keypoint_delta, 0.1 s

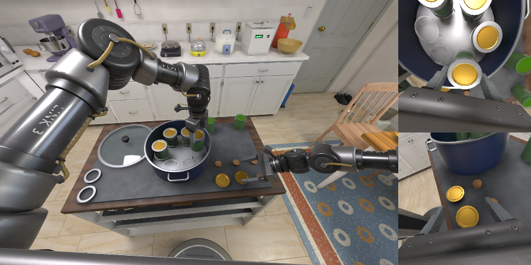R 203 594 317, -78 61 14, 18 0 98, 92. L -9 500 449, -1 100 0, 51 1 86, 72. Camera 685, 0 73 68, 100 0 0

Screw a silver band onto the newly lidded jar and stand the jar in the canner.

R500515492502507507511508505 L500515501489501494510501504
